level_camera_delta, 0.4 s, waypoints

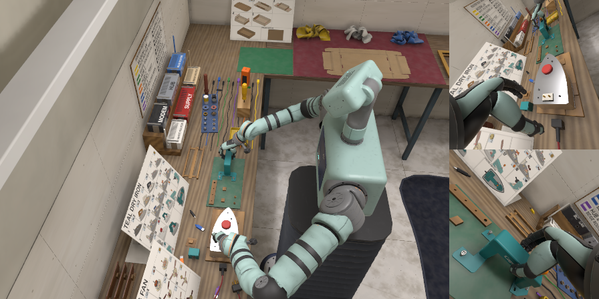R -5 1405 1234, 0 100 1, -99 0 12, 27, tips 13 16 105, 20 56 105, 5 56 106. L -25 1331 714, 0 100 0, 56 0 -83, 64, tips 13 -1 105, 20 -77 105, 5 -78 105. Base. Camera 1487, -1 74 67, 100 1 0

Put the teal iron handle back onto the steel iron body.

R499490500499500501484t502524494i498489497m500489496 L500500499500500500499t500500500m500500500 B500500500
